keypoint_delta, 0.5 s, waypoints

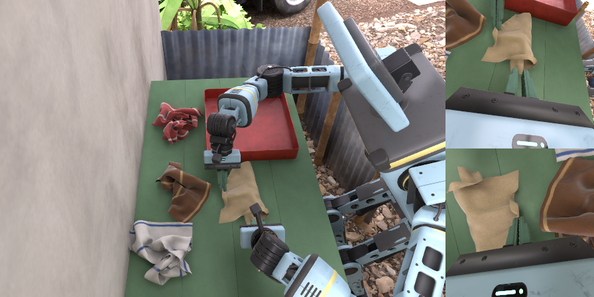R 0 946 707, 2 89 -45, -100 -1 -6, 2. L 97 906 551, -5 63 77, 100 0 6, 9. Base. Camera 974, 0 73 68, 100 0 0

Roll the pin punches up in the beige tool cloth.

R500500500495500500504500500 L498483523528509494474509490 B500500500
